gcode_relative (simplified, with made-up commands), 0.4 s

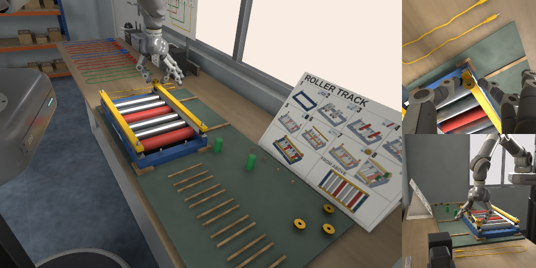R 415 602 938, 0 0 -100, 97 -24 0, 37, tips 0 -31 176, 30 113 166, 0 29 178, -30 108 169. Base. Camera 341 -391 1363, 24 78 -58, 97 -24 8

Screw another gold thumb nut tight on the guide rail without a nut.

G91 G1 X1.4 Y-5.3 Z23.2 A0.0 B0.0 C0.0 S38.1
M100 (index) 0.0 4.8 -4.8
M100 (ring) 0.0 10.3 -8.5
